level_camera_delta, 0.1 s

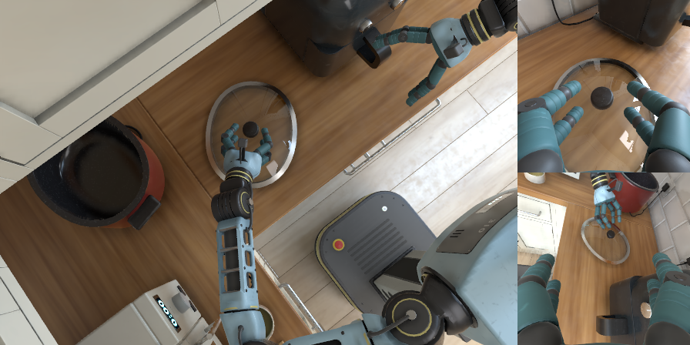R 261 793 331, -74 63 -25, -57 -37 73, 112, tips 19 -66 131, 19 66 131, -19 66 131, -19 -66 131. L -37 990 245, 13 57 81, 99 0 -16, 53, tips 19 35 131, 19 -35 131, -19 -35 131, -19 35 131. Camera 1096, -1 99 16, 100 1 0

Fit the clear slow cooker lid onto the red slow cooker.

R500500500500500500500 L501505504500500500501t500500500i500499500m500499500r500500500
